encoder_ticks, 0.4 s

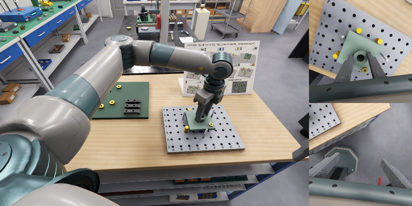R joints 103 55 -84 129 -74 98 -105, 453 -262 223, 0 0 -100, 0 -100 0, 128. L joints 88 25 -91 102 -93 88 -34, 585 69 79, 0 0 -100, 93 -37 0, 42. Torso joints 719. Base. Head 31 45. Camera 126 40 577, 60 36 -71, 51 -86 0
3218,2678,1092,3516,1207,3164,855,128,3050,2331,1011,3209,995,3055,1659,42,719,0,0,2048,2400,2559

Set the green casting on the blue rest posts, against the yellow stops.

3218,2678,1091,3515,1207,3164,854,128,3048,2334,1010,3209,993,3053,1656,32,719,0,0,2048,2400,2559
